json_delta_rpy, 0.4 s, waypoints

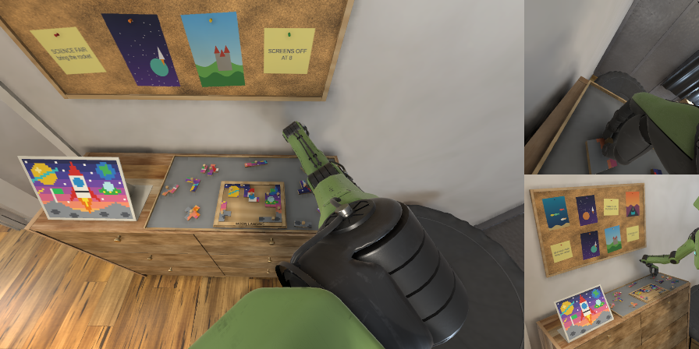R 404 -587 36, 1 1 -100, -77 -64 -1, 5, tips 15 37 124, 24 57 126, 7 57 125, -10 41 63. Base. Head -40 52. Camera 108 -49 709, 47 -39 -79, -64 -77 0

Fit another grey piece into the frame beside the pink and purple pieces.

{"arm": {"position": {"x": 1.0, "y": 4.5, "z": 38.4}, "rotation": {"roll": -0.6, "pitch": 1.6, "yaw": 3.0}, "grip": 0.02, "thumb": {"thumb_x": -0.2, "thumb_y": 2.6, "thumb_z": -0.3}, "index": {"index_x": 0.0, "index_y": -1.2, "index_z": -0.6}, "middle": {"middle_x": 0.0, "middle_y": -0.4, "middle_z": -0.5}, "ring": {"ring_x": 0.0, "ring_y": 0.1, "ring_z": -0.1}}}
